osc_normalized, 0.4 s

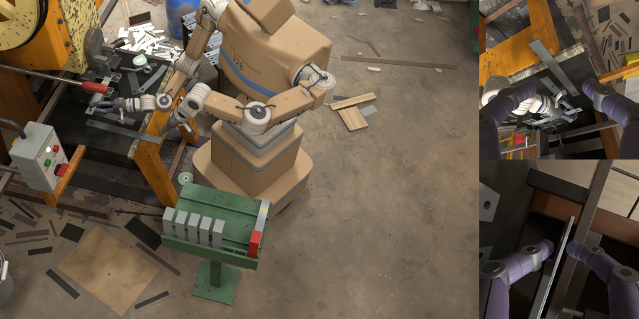R 563 -460 29, 77 -63 -6, 22 18 96, 12, tips 0 -13 145, 0 15 146. L 460 -66 175, 13 -46 -88, 99 11 9, 46, tips 0 32 146, 0 -31 146. Base. Camera 1111 885 1655, -42 -37 -83, -71 70 5

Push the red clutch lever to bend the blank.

[-0.007, 0.014, 0.003, 0.000, 0.000, 0.000, 0.75, 0.000, 0.009, 0.008, 0.000, -0.016, 0.006, 0.000, 0.000, 0.000, 0.000, 0.000, 0.000, 0.26, 0.000, 0.000, 0.000, 0.000, 0.000, 0.000, 0.000, 0.000, 0.000]
